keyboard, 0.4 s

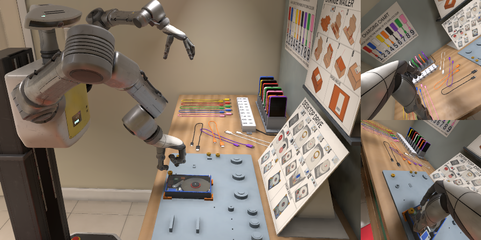R -44 586 1003, 2 100 2, 88 -3 48, 11, tips 16 31 122, 18 70 124, 7 47 80, -11 44 71. L -18 326 1559, 0 100 0, -100 0 9, 104, tips 9 10 133, 25 -112 135, 6 -113 135, -11 -113 131. Base. Camera 662, -1 38 92, 100 2 0

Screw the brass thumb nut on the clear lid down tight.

R> a3 f16 w7 q1 x1
